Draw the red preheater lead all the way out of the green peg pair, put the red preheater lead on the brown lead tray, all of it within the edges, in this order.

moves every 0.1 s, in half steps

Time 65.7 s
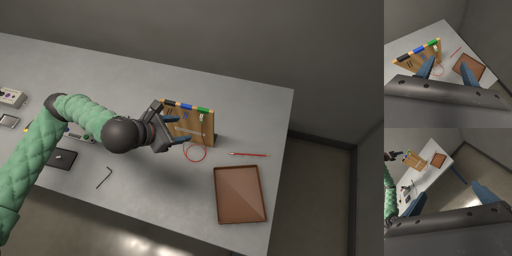C560 R488653151530560574571537441110e401694036 L485672350562564546551511415062e362698391

L521510524493462496492
L519512523494462499500
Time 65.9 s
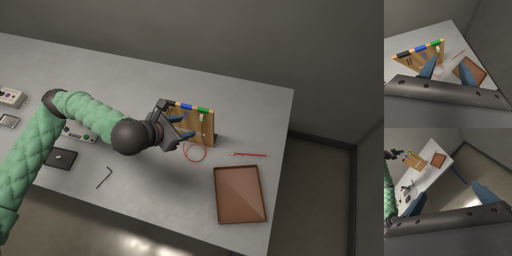C560 R488653151530560574571537441110e401694036 L488673352556565552563508423054e363692391

L516512523494462499494
L515512522492462498500
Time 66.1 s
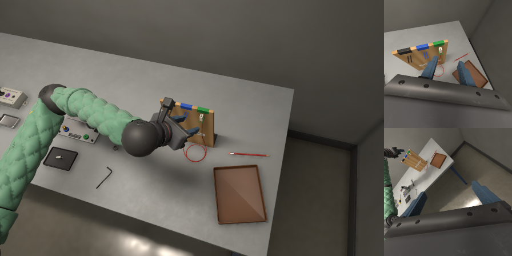C560 R488653151530560574571537441110e401694036 L490675355548566558573506432048e365685390

L515516522492464498495
L512514523494464499500
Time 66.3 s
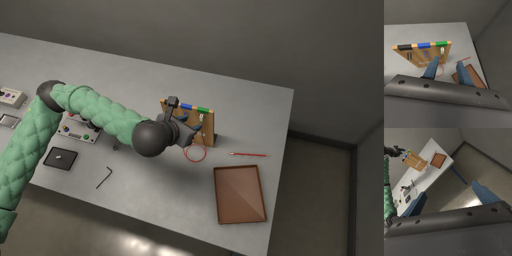C560 R488653151530560574571537441110e401694036 L492677358541567562581504442043e367679389

L509518524494462499497e530438485
L508518523494464499500
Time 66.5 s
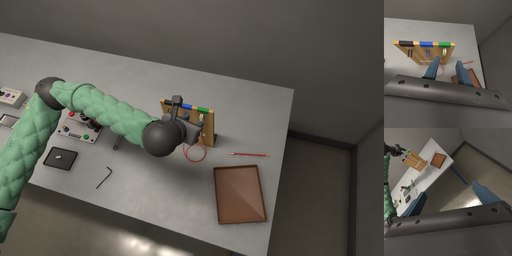C560 R488653151530560574571537441110e401694036 L493679360532569565589502454040e369673388

L506520522494466499500
L502514517495474497500
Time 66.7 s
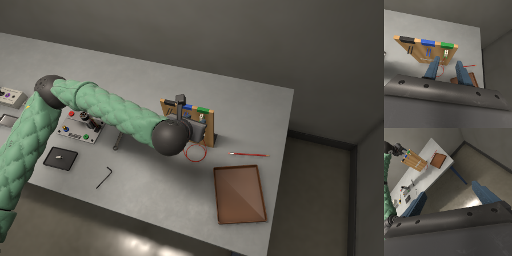C560 R488653151530560574571537441110e401694036 L494682363525570567593501464040e371670387

L500514516497482498500
L498506511
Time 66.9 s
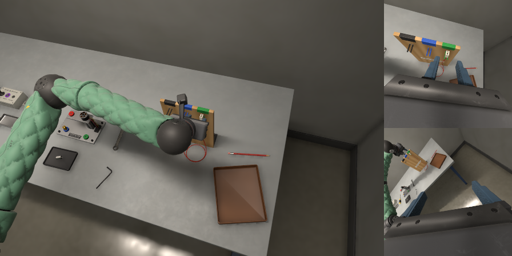C560 R488653151530560574571537441110e401694036 L494683364523571567595500468040e372668387

R497496498
L497496498500500500500
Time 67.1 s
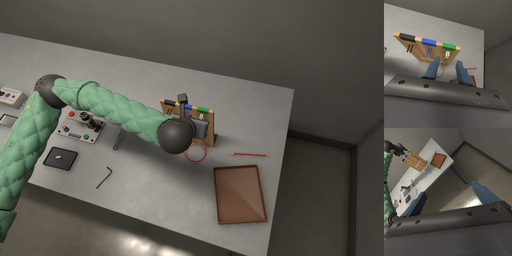C560 R488652151530560574571537441110e401694036 L494684365522571567595500469040e372668387

L497496498
hold
hold
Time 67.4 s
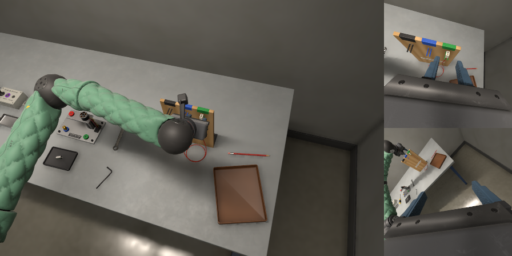C560 R488653151530560574571537441110e401694036 L494684365522571567595500469040e372668386

hold
L494492499
hold
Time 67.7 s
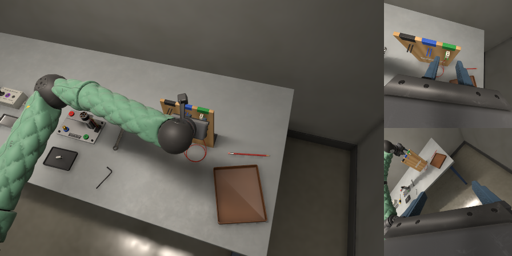C560 R488653151530560574571537441110e401694036 L494684365522571567595500469040e372668387

L495494497
hold
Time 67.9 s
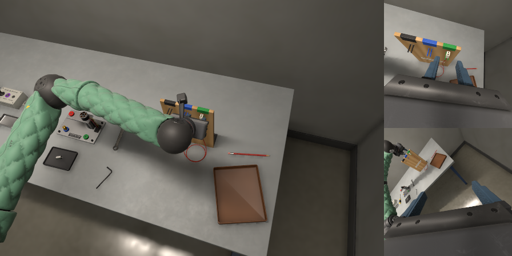C560 R488652151530560574571537441110e401694036 L494683364522571567595500469040e372668387

hold
L498504503
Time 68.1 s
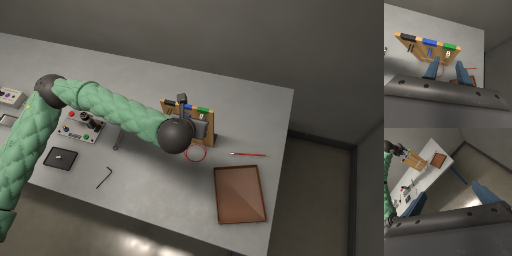C560 R488653151530560574571537441110e401694036 L494683364522571567595500469040e372668387

L501514510500500500492
L505526519500498500500
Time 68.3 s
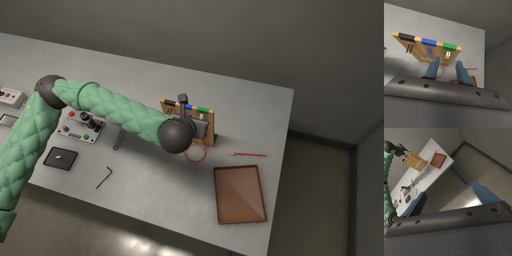C560 R488653151530560574571537441110e401694036 L494686366522571567595500469038e372669387

L507534527500498500485
L509540533
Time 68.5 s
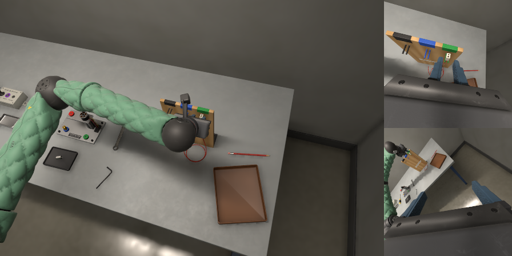C560 R488653151530560574571537441110e401694036 L496690369521571567595500470025e372671387

L507538532
L506528526
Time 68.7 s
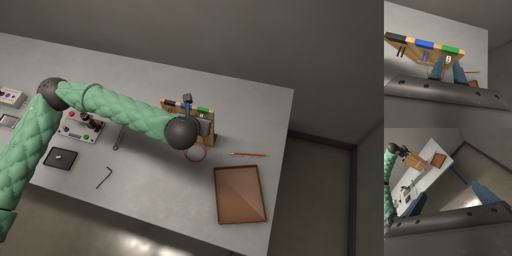C560 R488653151530560574571537441110e401694036 L497694373521571567595500470025e371673388

L503518518
L499506509501500498500
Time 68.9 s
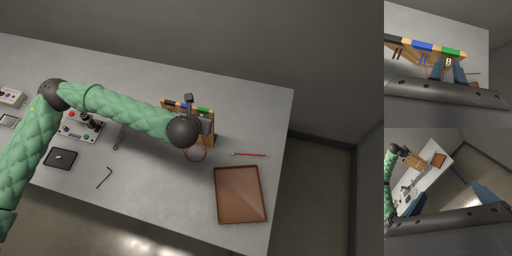C560 R488652151530560574571537441110e401694036 L497696374521571567595500470025e371675388

hold
hold
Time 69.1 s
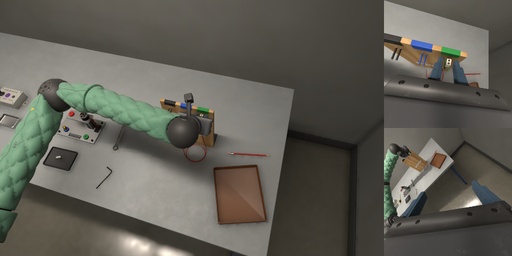C560 R488653151530560574571537441110e401694036 L497696375521571568595500470025e370675388

L497494498500500500475
hold
